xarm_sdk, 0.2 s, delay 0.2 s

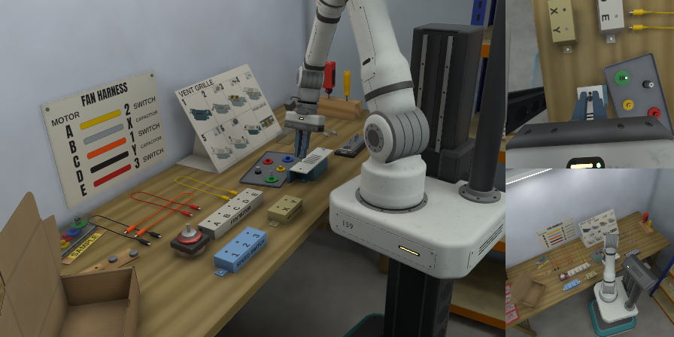R -12 -346 100, 28 6 -96, 20 -98 0, 10. Base. Camera 941 492 650, -61 -67 -42, -72 69 -6
arm.set_servo_cartesian([-12.1, -346.4, 100.4, 179.9, -16.8, 11.3])
arm.set_gripper_position(75)
base.move(0.0, 0.0, 0.0)

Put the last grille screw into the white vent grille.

arm.set_servo_cartesian([-12.5, -346.5, 87.9, 179.9, -16.9, 10.8])
arm.set_gripper_position(0)
